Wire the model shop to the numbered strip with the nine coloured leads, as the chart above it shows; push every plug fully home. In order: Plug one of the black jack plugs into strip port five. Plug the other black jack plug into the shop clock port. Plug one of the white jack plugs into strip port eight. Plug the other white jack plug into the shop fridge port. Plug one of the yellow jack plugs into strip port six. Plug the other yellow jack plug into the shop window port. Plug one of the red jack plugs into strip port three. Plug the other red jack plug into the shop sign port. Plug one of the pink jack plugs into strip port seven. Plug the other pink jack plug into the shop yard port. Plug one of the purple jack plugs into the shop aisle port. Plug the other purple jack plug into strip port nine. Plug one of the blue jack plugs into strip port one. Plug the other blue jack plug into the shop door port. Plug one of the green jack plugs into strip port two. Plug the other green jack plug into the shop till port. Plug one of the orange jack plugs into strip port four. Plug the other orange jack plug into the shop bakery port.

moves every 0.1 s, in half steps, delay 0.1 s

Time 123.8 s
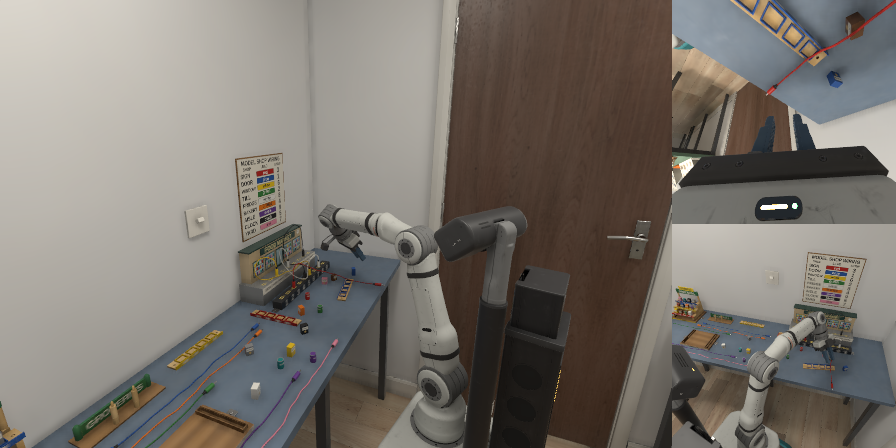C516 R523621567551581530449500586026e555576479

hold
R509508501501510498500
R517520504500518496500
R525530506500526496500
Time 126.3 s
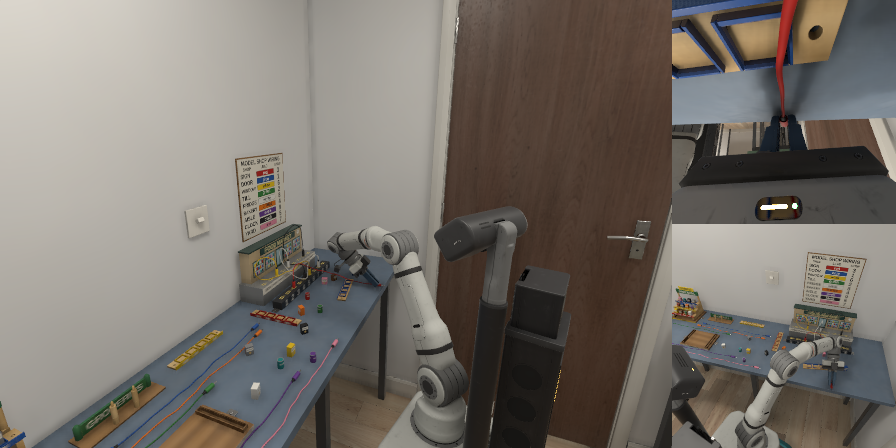C516 R540651568568571483524501597011e547586501

hold
R501490506504498505500
R498474506507498507500
R493450503511500512500
R488436504515500517500
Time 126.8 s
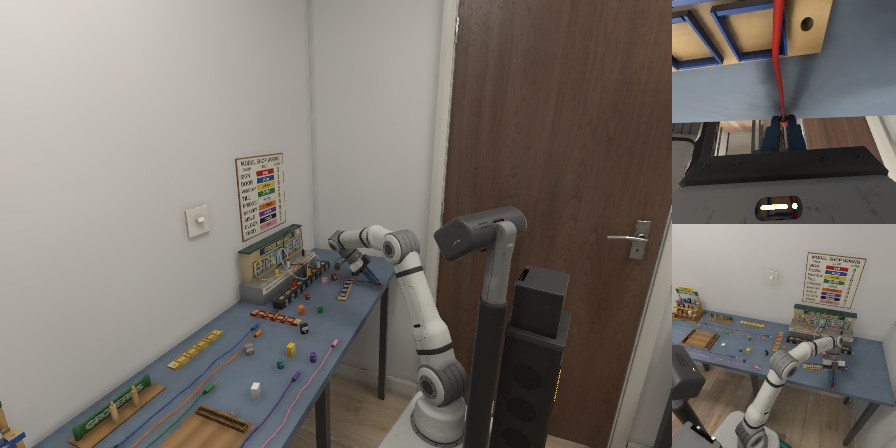C516 R540648569565574486523498597011e549584498

R484424506519502522500
R480418509524502525500
R479416510526500526500
R477412509527500529500
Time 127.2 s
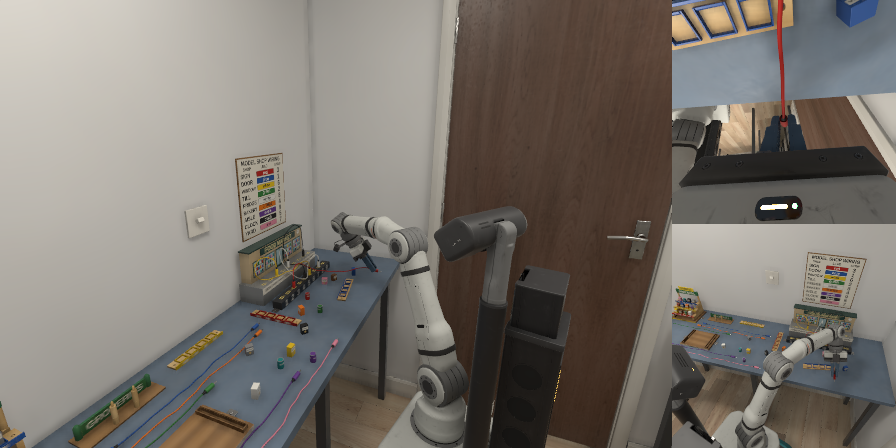C516 R536631571552585498525487596011e554580490

R476410511525502531500
R476410511525502531500
R475410510527500529500
R475406510527500529500
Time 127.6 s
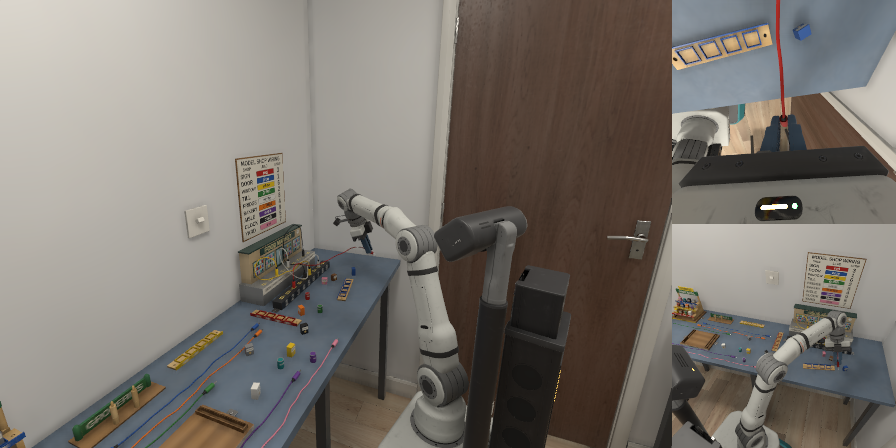C516 R532614573534593513530476592011e557578486

R472406510525500531500
R469408511523500531500
R458418502521498530500
R444432495518496531500
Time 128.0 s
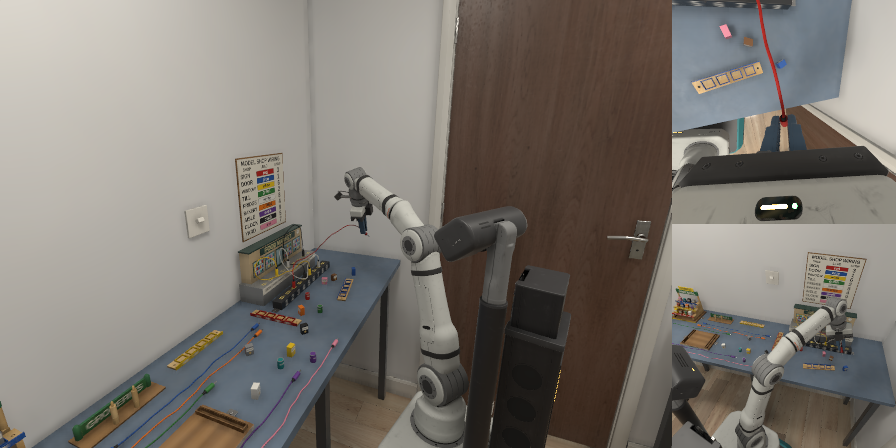C516 R524592575511594532537466586011e559576482

R424448482514492530500
R407464474512490529500
R396476466510488528500
R392486461508488529500
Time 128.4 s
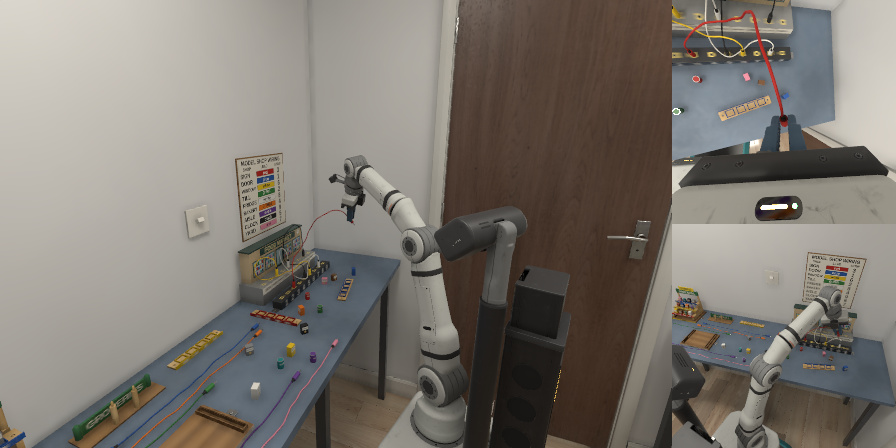C516 R507581571489590542540465585011e558575479

R390498460503488528500
R392506457502488527500
R397520453498488525500
R399530450497490524500
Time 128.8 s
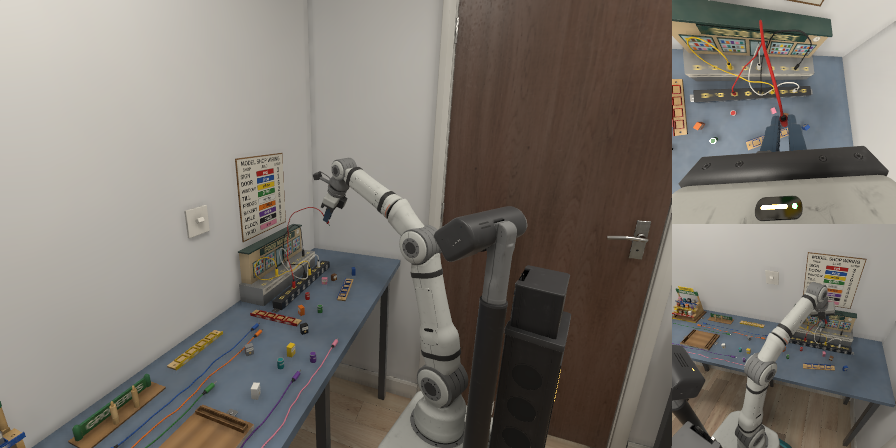C516 R484581562468584543539471587011e558575475

R401538451495490523500
R402542449495490523500
R403544447495492523500
R405544448494494520500
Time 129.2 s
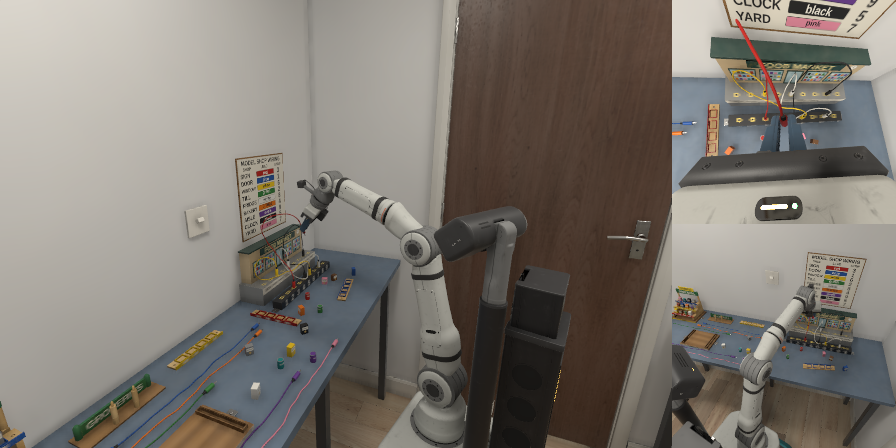C516 R462589551451579538537480591011e557574471

R409550453493494519500
R413558458493496519500
R425568466491498518500
R435578475490500515500
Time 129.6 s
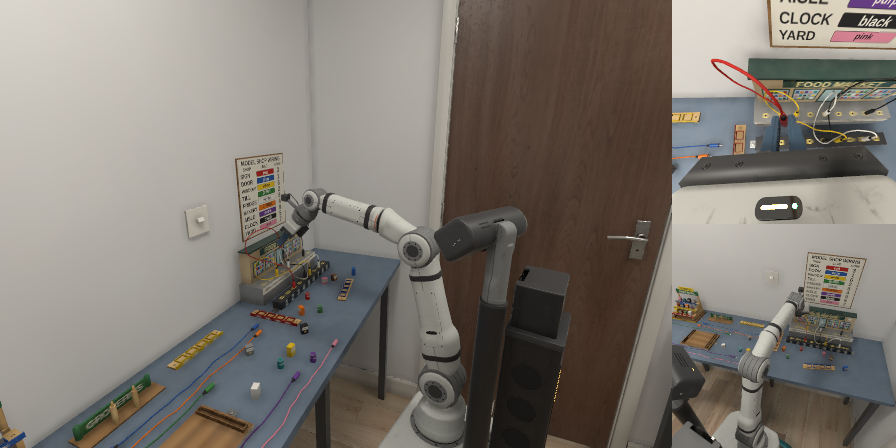C516 R443600542440573532537490592011e554575471

R449582486491502511500
R461580494492502509500
R476570501494502506500
R486558503496502502500
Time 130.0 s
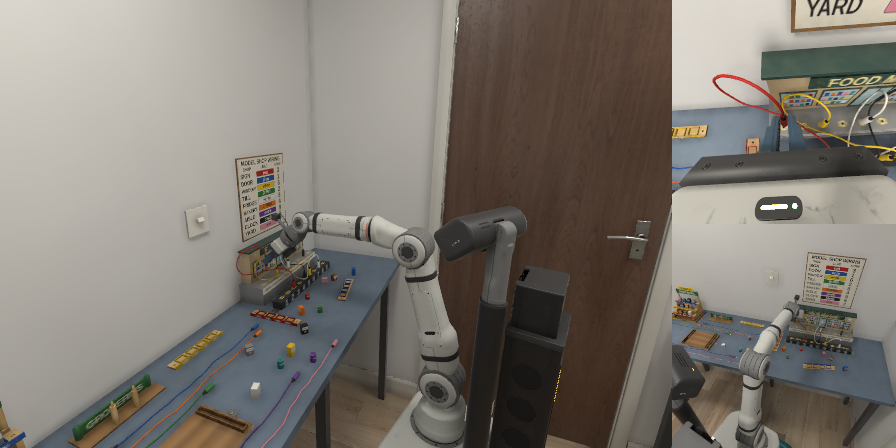C516 R433617539434570529539499592011e550576472

R493544500
R497530501
R499516502
hold
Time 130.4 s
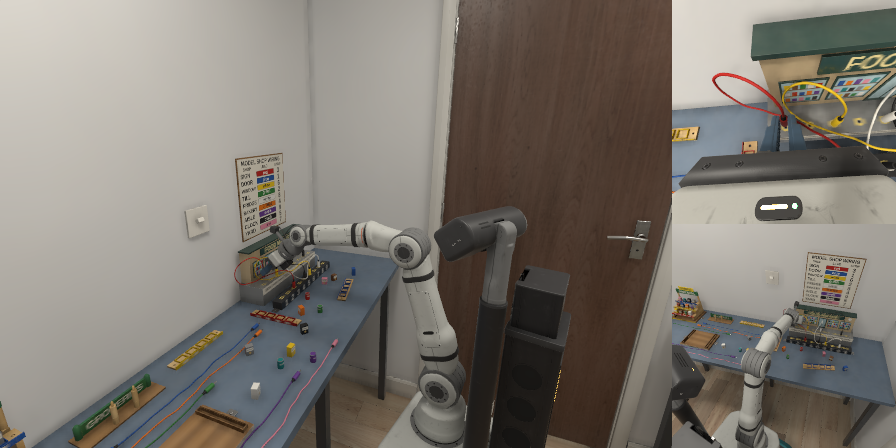C516 R431625539434570528539500592011e549576473

hold
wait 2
R500506500
R500514500
R500518500
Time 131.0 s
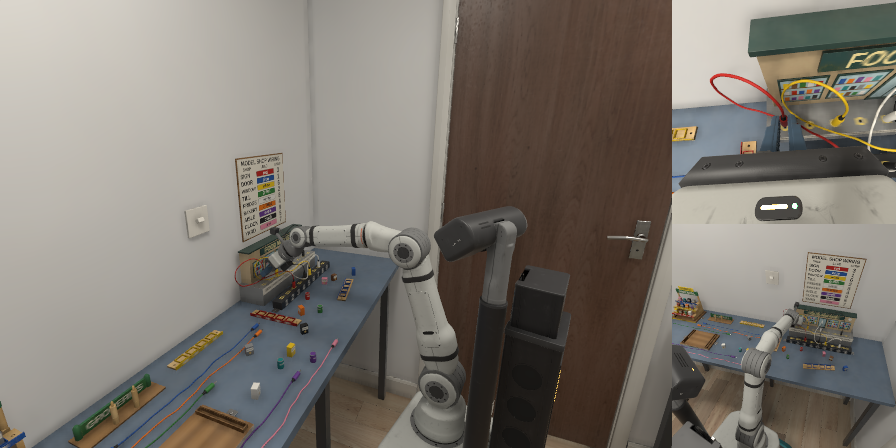C516 R431626539434570528539500592011e549576473

R500520500
R500522500498500499500
R500526500
R499532502498500496500
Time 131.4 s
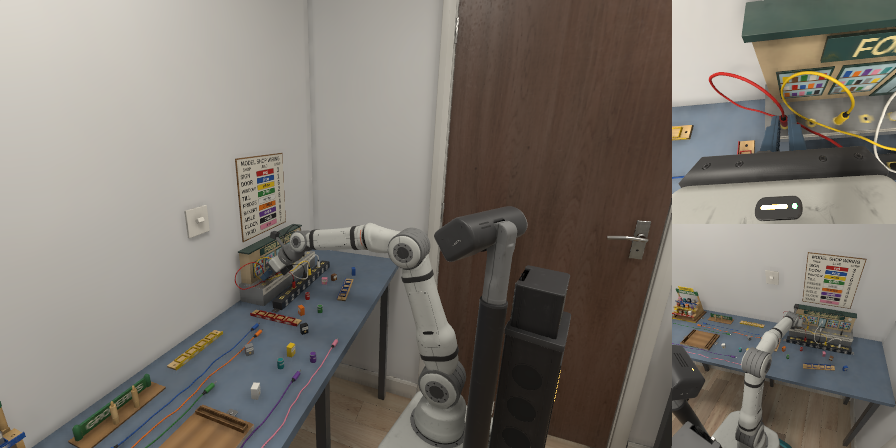C516 R431630539434569528539500592011e548577473

R499530502497500493500
R499530502
R500520500
R500510500499500497500
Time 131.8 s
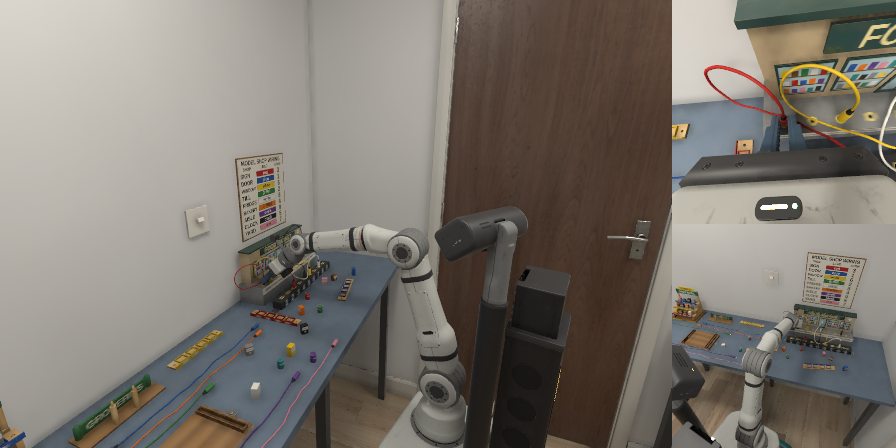C516 R431632539434570528539500592011e548577474

R503502499500500500500
R503500499
hold
hold
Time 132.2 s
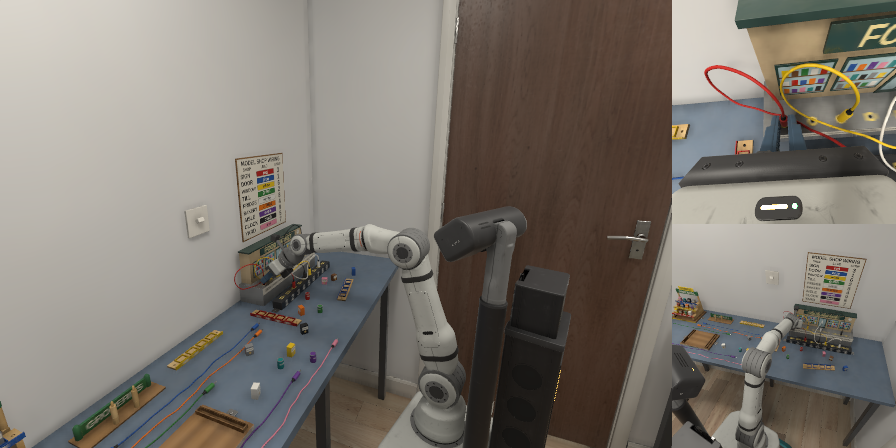C516 R431632539434569528539500592011e548577473

R503500499498500499511
hold
hold
R500498500
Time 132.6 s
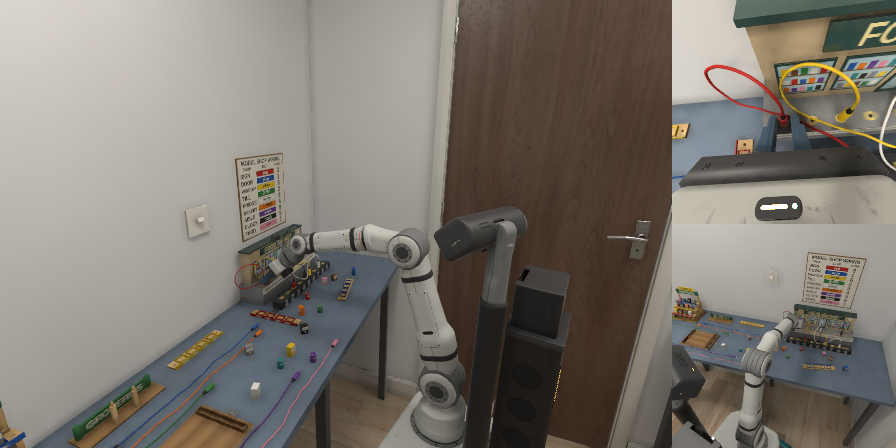C516 R432632539434570528539500592022e548577473

hold
hold
hold
R510490495
R523478491501500498500
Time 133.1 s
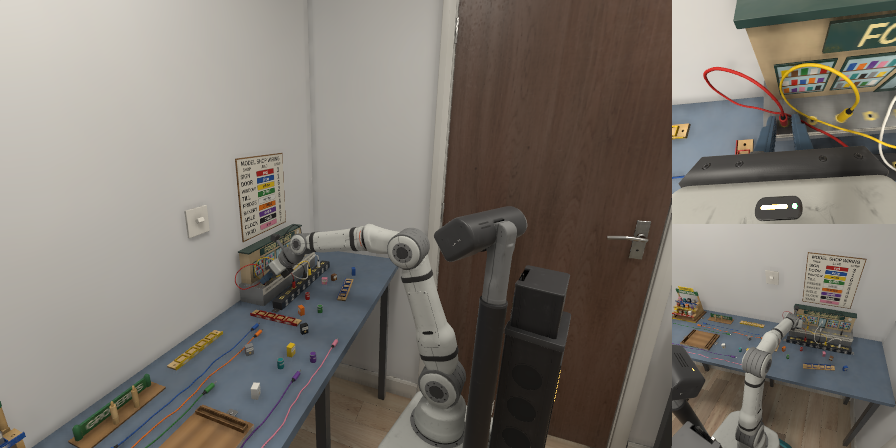C516 R431632539434570528539500592022e548577473

R532464487502498497500
R536458485504494493504
R540452483505490489500
R542450482506486483500
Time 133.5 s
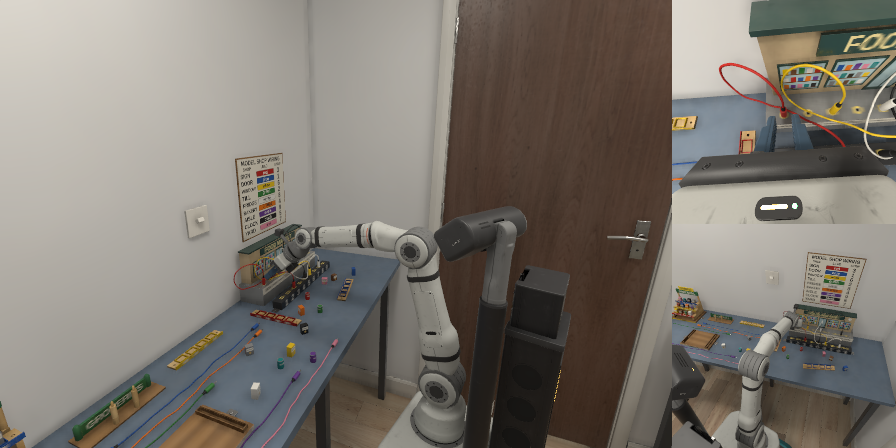C516 R437625537435571528537498593022e554575470

R541454481508480477500
R537460479510478473500
R534474472511478472500
R534486465511476472500
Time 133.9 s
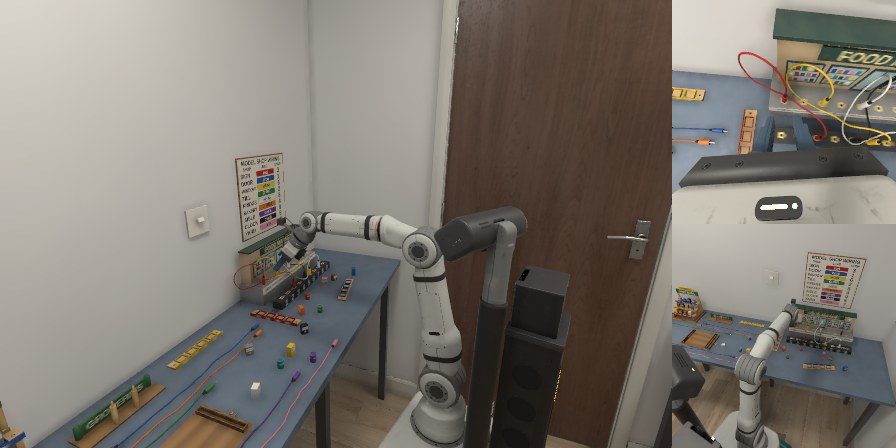C516 R447614532445580524521486597026e558574467

R536500459511476472500
R536512454511476472500
R537520450511476472500
R537522450511478472500
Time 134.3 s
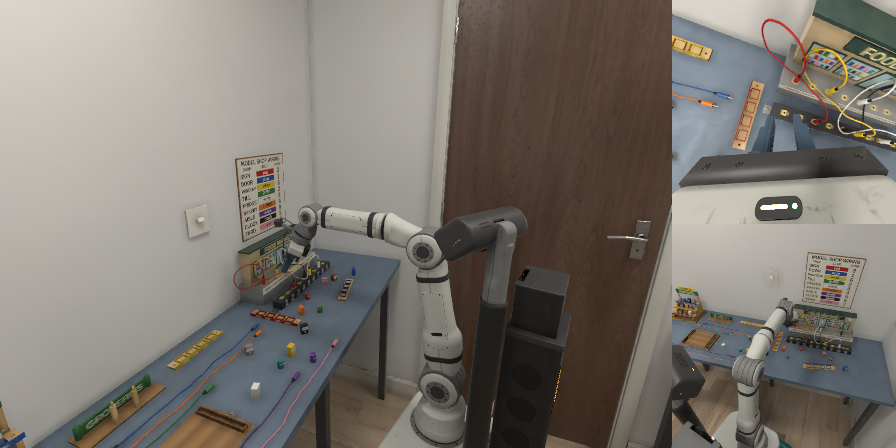C516 R455615523459588522499475597026e561573464

R538520448513478473500
R538522448511476472500
R537520450511476472500
R536520452511478472500
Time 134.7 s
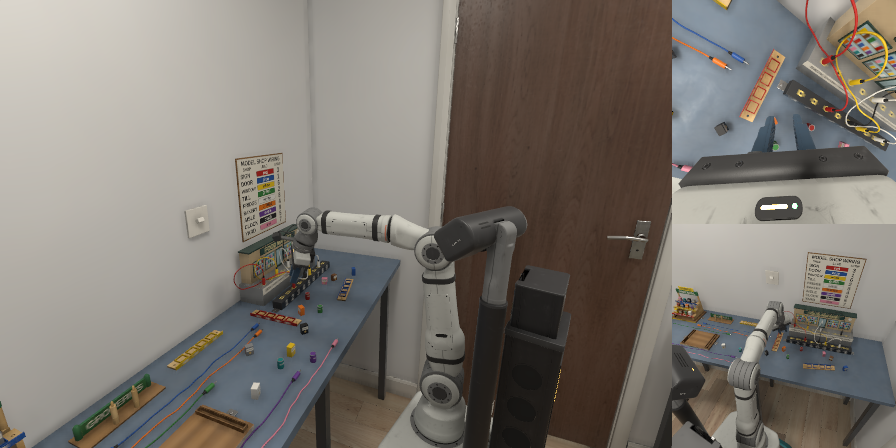C516 R463620512474593525477469592026e565572461

R537520450511478472500
R538520448511476472500
R537520450511476472500
R537520450511478472500
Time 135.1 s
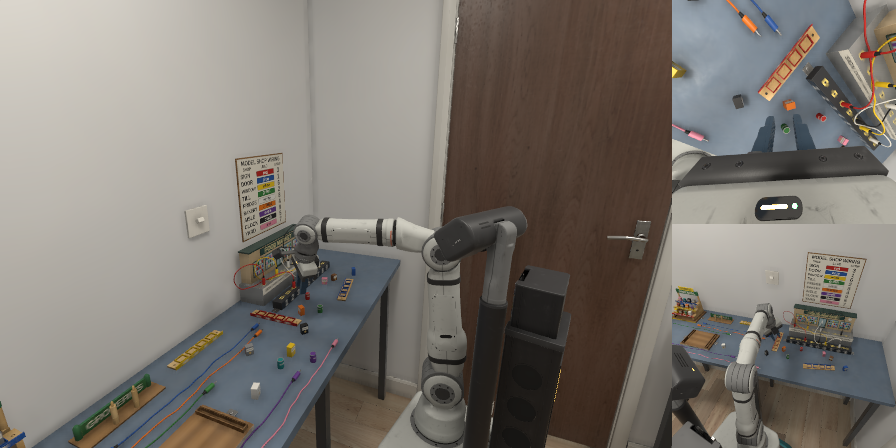C516 R471624501489595530455468583026e568572459

R537520450509478470500
R537520450509476470500
R537520450510476473500
R535520449510478473500
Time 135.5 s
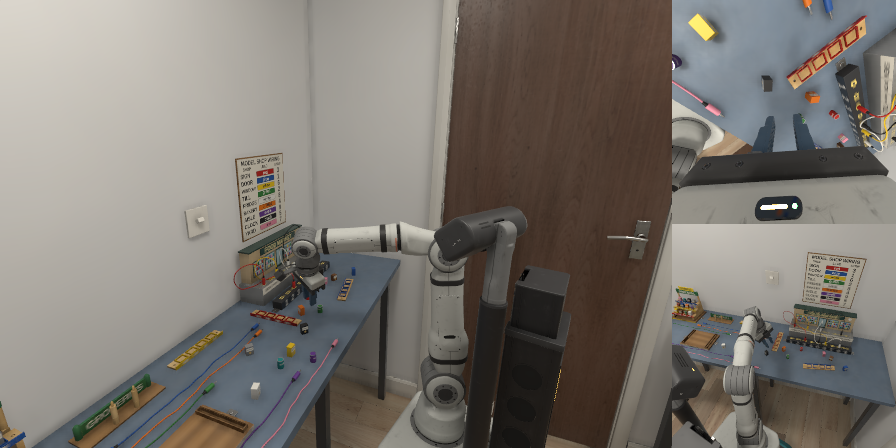C516 R478628490503593537435473571026e570572458

R537520450511478472500
R537520450511478472500
R537518450511476472500
R534518451511476472500
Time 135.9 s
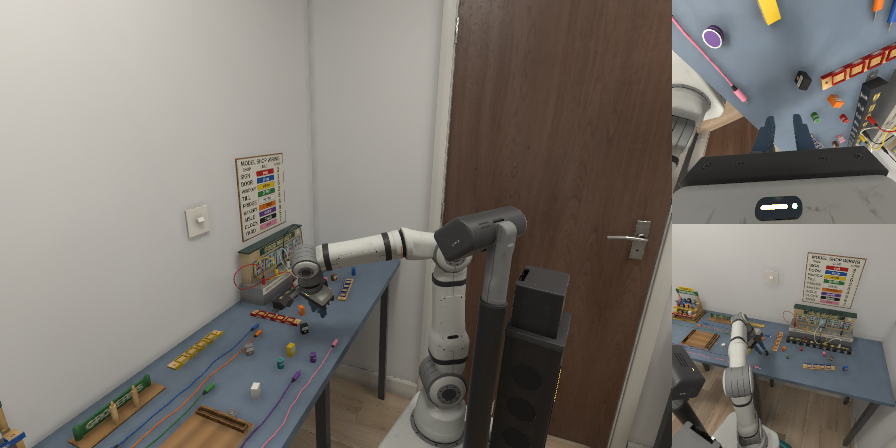C516 R485632480513588545421482559026e571572457

R533520452510478473500
R533518457509482475500
R527514465506484480500
R519510474505488484500
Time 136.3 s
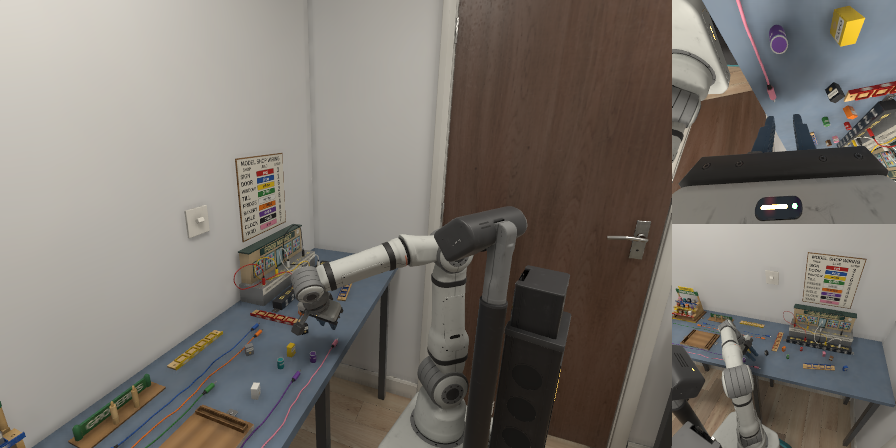C516 R493636469522580556409496542026e570572456

R510504485504494491500
hold
hold
hold
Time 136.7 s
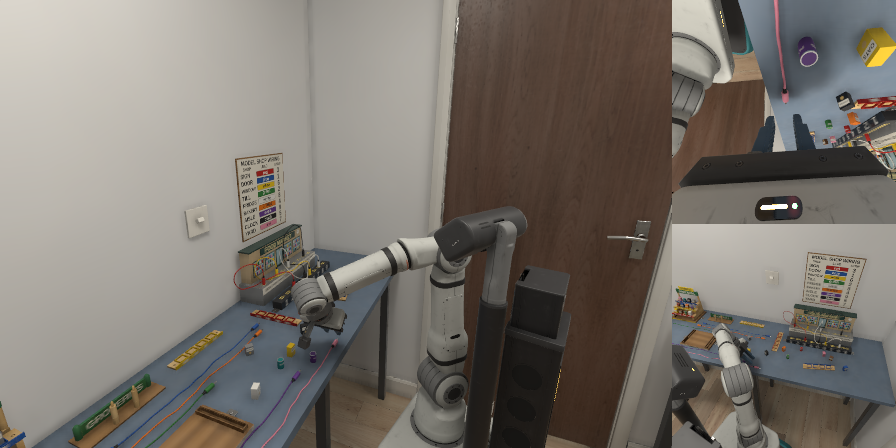C516 R495637466524577559408500538026e569572456

hold
R501516506
R501532513
R502542516
R502546516499502502500
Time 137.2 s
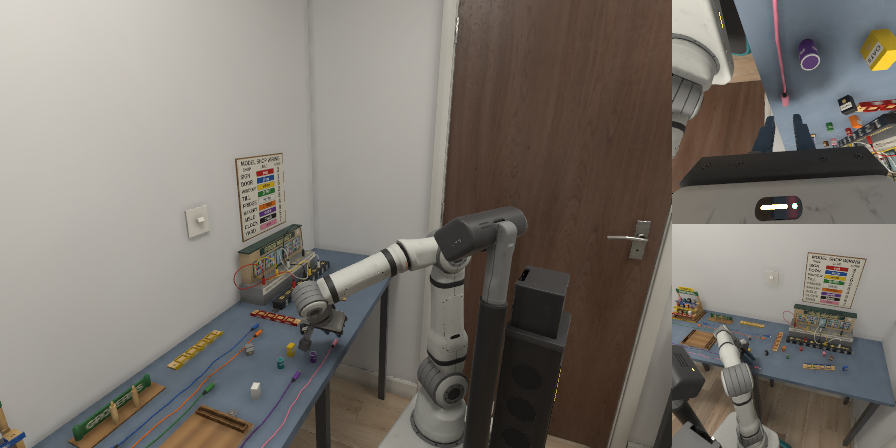C516 R495642468524577559408500538026e568572456

R501544510
R500536504
R499526502
R500518500
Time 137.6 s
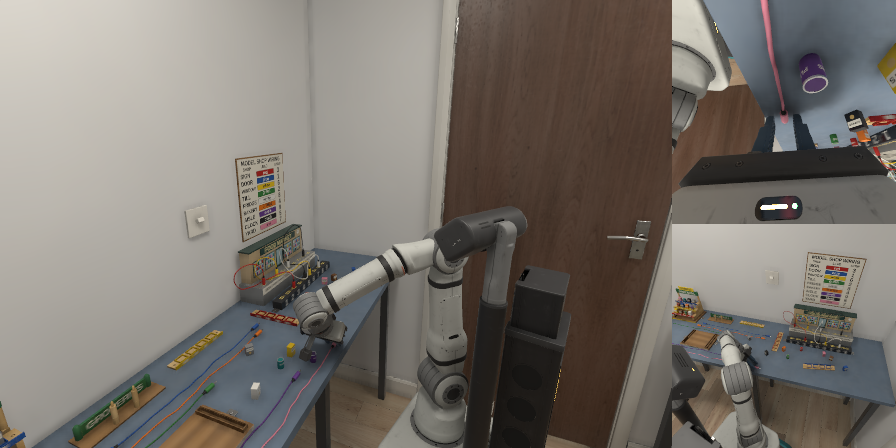C516 R496650470524578558408500539026e567572456

hold
R500508500498500499475
hold
hold
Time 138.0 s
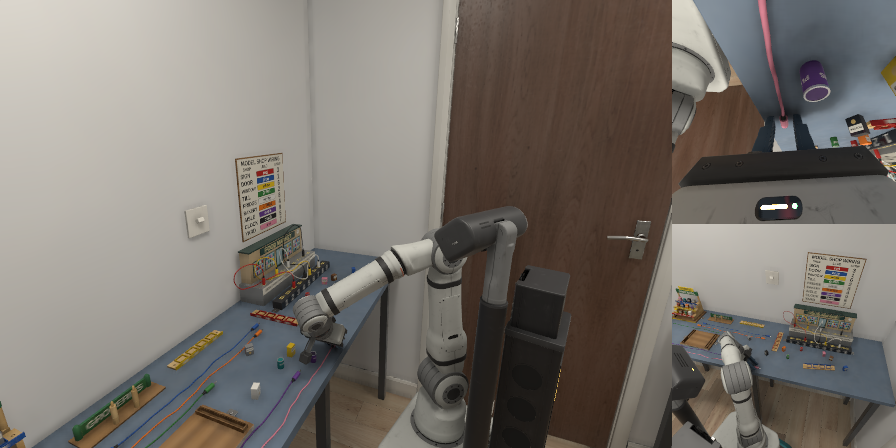C516 R496651470525578558408501539021e566572455

hold
hold
hold
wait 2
R501498506498502503500
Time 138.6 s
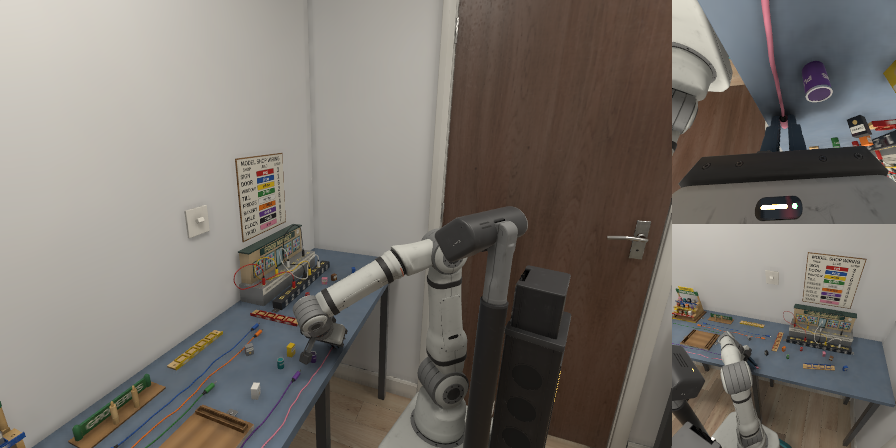C516 R496651470525578558408501539011e566572455

R507488512496504507500
R522476521492510509500
R534472529489516510500
R544480538487522509500
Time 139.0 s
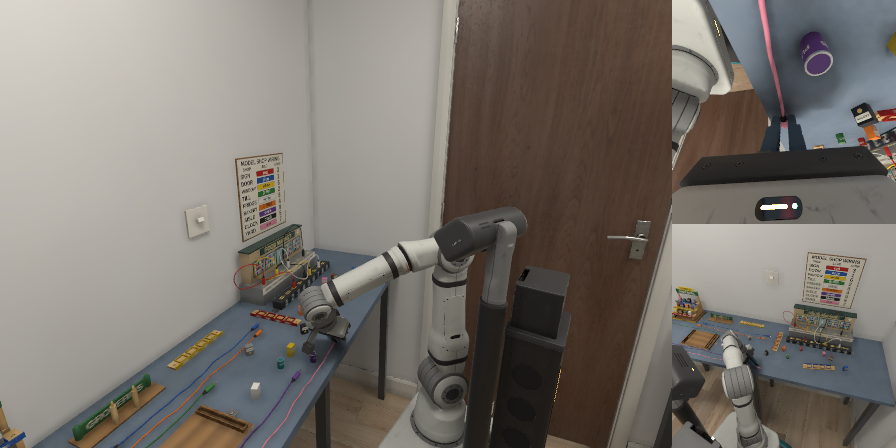C516 R499648473524581553410498544011e571572457

R550486544487526506500
R550488544488530500500
R548490540492532495500
R546492536491532492500
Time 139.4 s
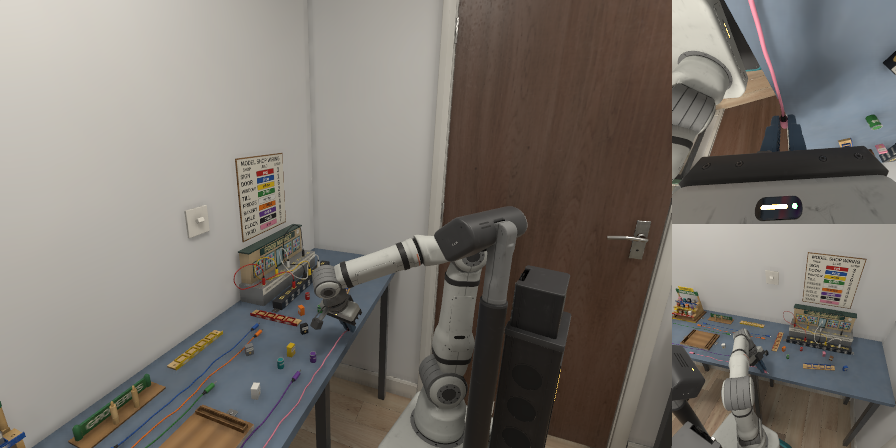C516 R511645483533587538423502564011e582572457

R544492535491532492500
R541492536492532495500
R539492535492530497500
R539492532493530503500
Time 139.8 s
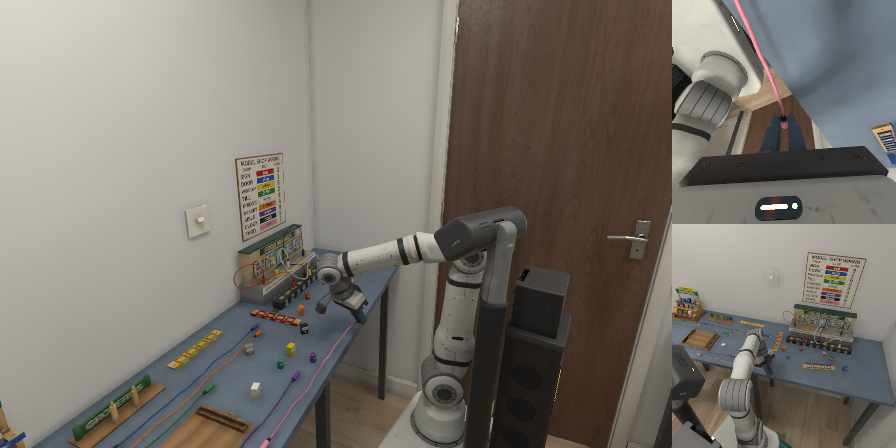C516 R520643491543587522441509580011e583572455

R539492532494530506500
R539492532494530506500
R536494533494528506500
R534494532495528508500
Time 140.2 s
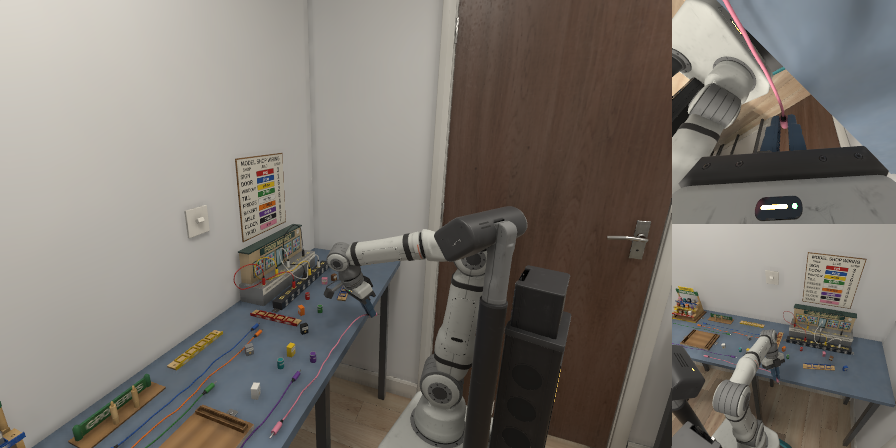C516 R528642498543590508459512591011e585573452

R536492533495530508500
R536492533496532507500
R534494532496530507500
R535494530497530508500
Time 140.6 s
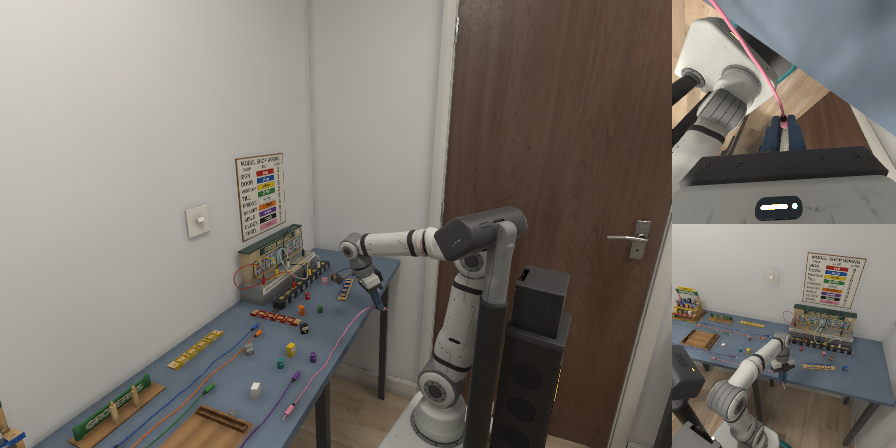C516 R535640504538592496478513597011e585573449

R537492531497530508500
R536492533497530508500
R532494535497530508500
R527494539497528508500
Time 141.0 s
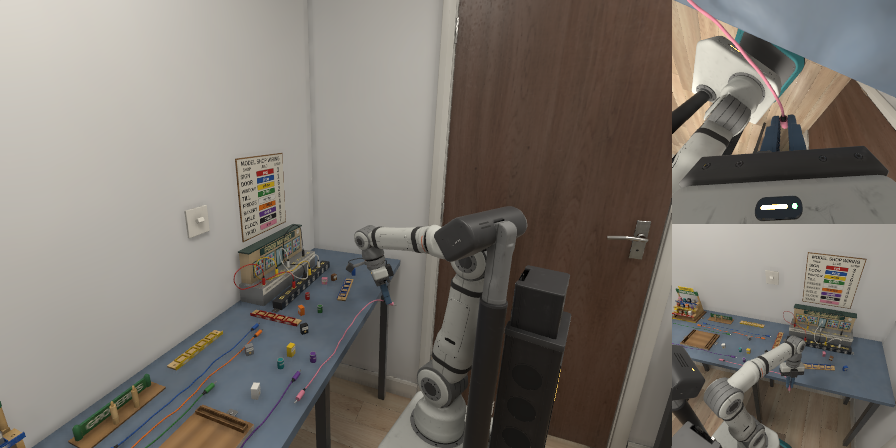C516 R544639511528595485502515599011e582573446

R520492546498526511500
R510490554501524513500
R502490563506522516500
R494490572513520520500
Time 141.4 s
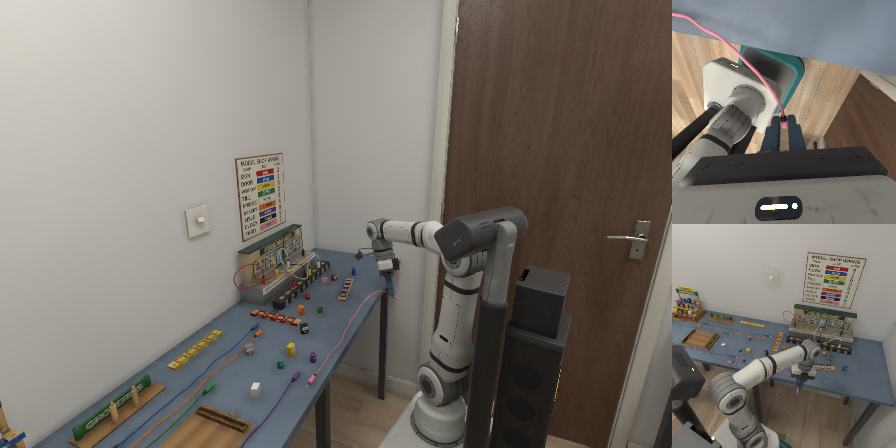C516 R546637523516597481519516597011e577572450

R489488576519518522500
R489488581523516524500
R488486585525514523500
R487486591527514525500
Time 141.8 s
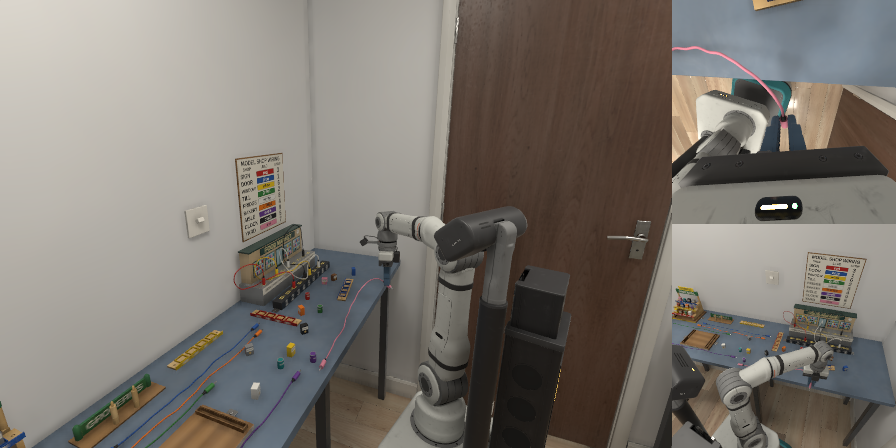C516 R544634540497600495529505596011e575572454

R485486593529516526500
R487486598530516524500
R486484600528514523500
R477480602525512523500
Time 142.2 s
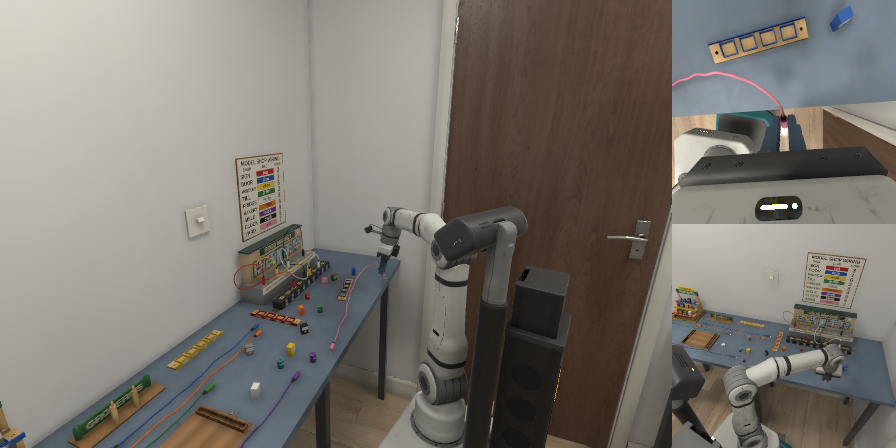C516 R541631561481597516540492591011e573572460

R468478598524508522500
R453472588521504523500
R438466579518500524500
R421460568516496522500
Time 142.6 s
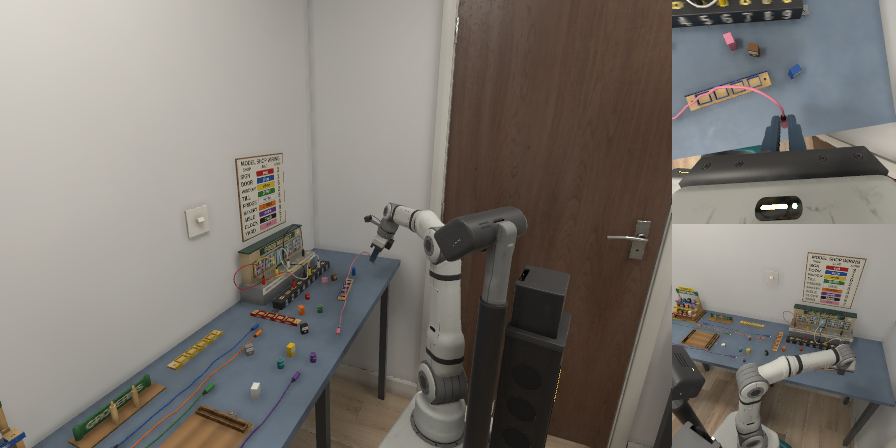C516 R532625581466589531545486588011e571573471

R408458562516492522500
R402454556518492524500
R402454553517492525500
R399456549515492524500
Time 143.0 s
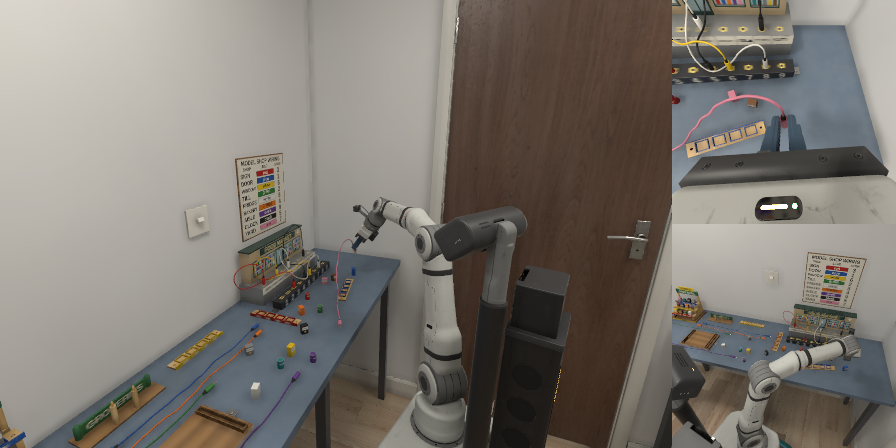C516 R513616594451578539543483589011e567575481

R399462542514492523500
R399472523509490523500
R404484502505490522500
R409504479498490518500
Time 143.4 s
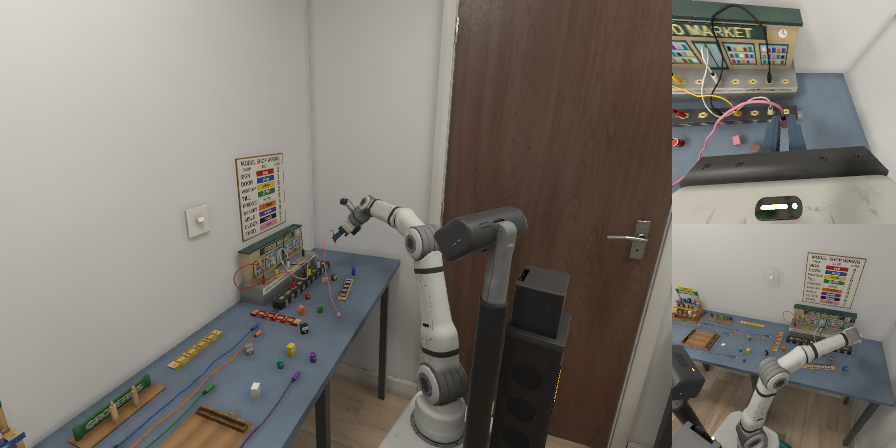C516 R492610600437566540540484590011e562578489

R417522463495492516500
R431540463491494513500
R449550472489496510500
R468560487487498506500
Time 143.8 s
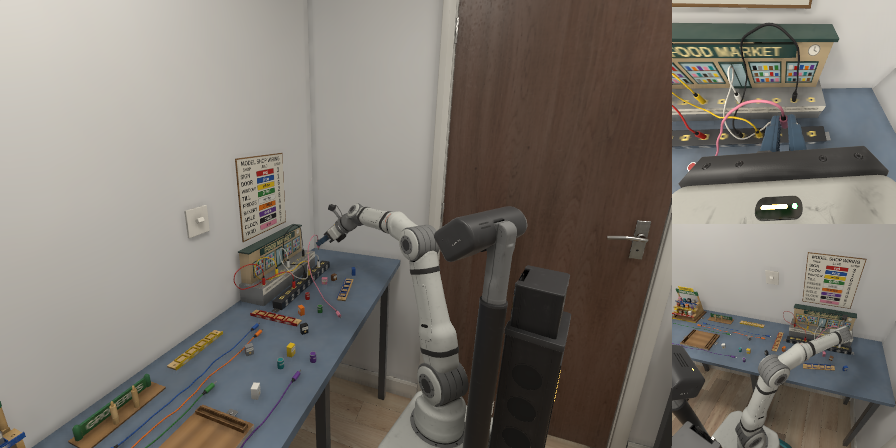C516 R477618593429562534538493592011e559578489

R482566495488502504500
R490564501492502502500
R494554501494502501500
R497540501
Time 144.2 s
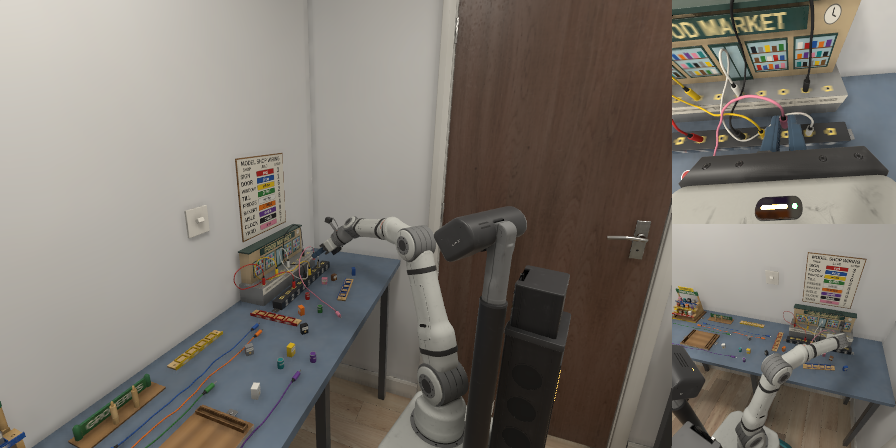C516 R475631593428563531539500592011e557580492

R499530502
R500514500
R500504500
hold
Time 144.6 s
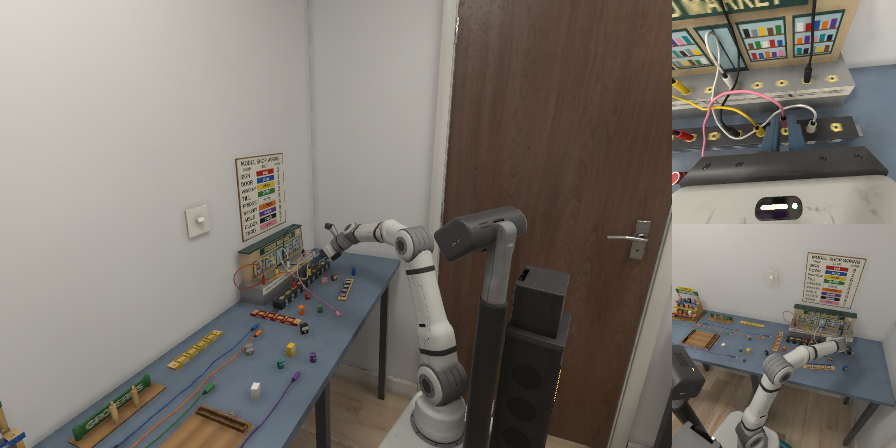C516 R474635593428563530539500592011e556580492

hold
R500500500
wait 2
R501506498
R503514499
R502518501
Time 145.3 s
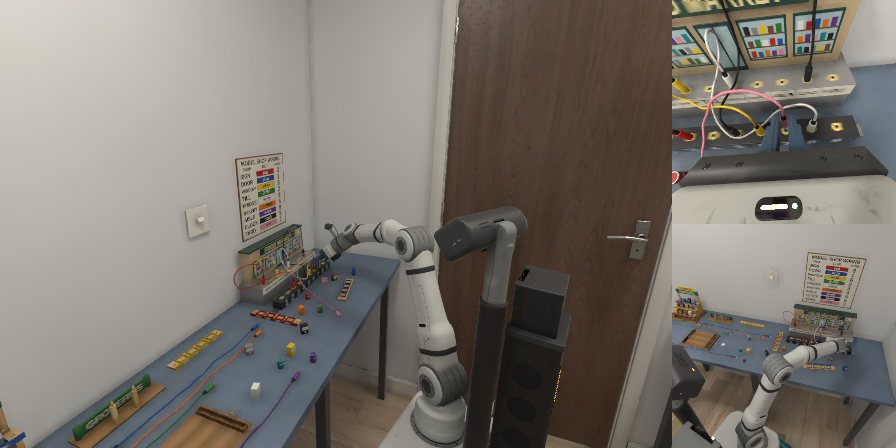C516 R475637593428563530539500592011e556580493

R502520501
R500522500498500499500
R500528500498500496500
R499532502
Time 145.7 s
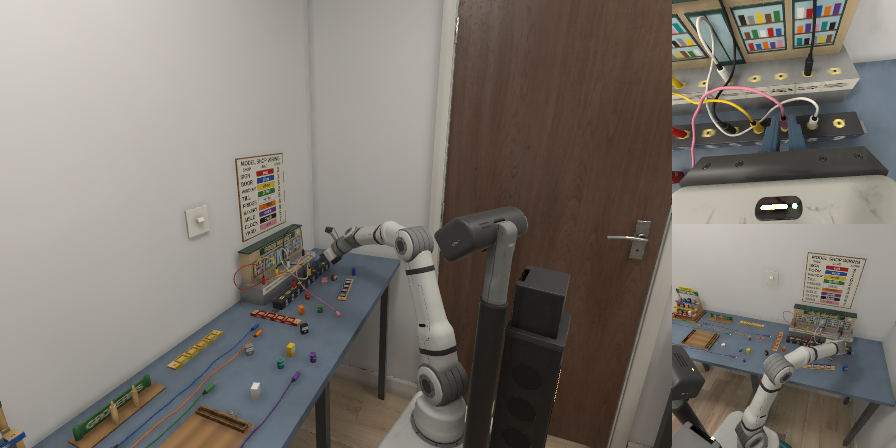C516 R475640593428563530539500592011e556580493

R497532501498500496500
hold
hold
R499512502498500496500
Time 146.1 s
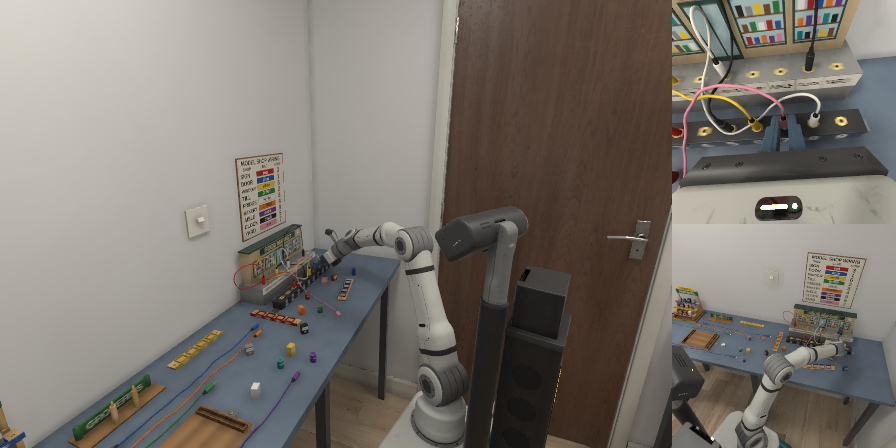C516 R475642593428563531539500592011e556580494

R500502500498500499500
hold
R500500500
hold
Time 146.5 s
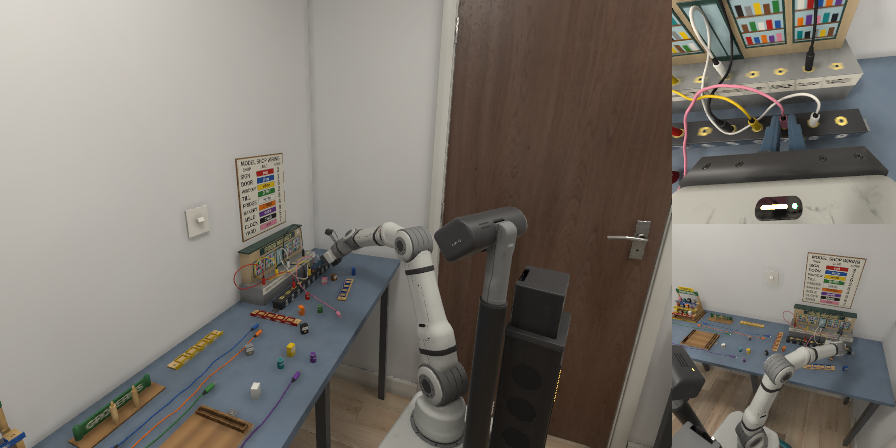C516 R475642593429563530539500592011e556580494

hold
R500500500500500500512
hold
hold
hold
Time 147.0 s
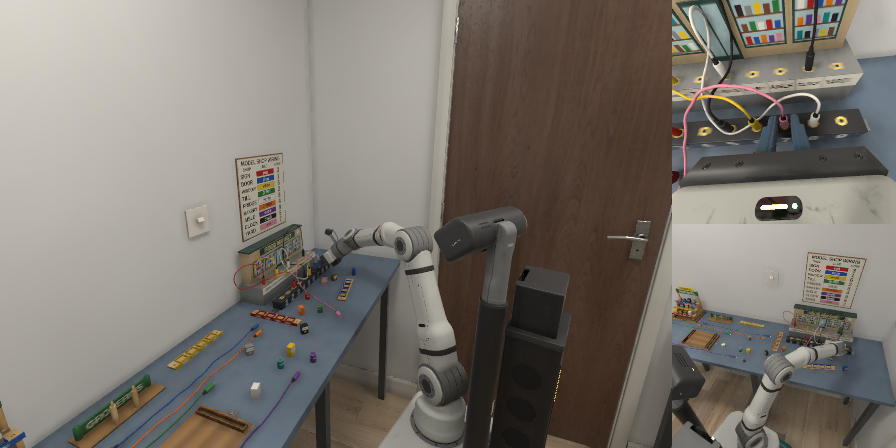C516 R475642593429563530539500592023e556580494

hold
hold
R512490496
R525480490
R536466485497502498500
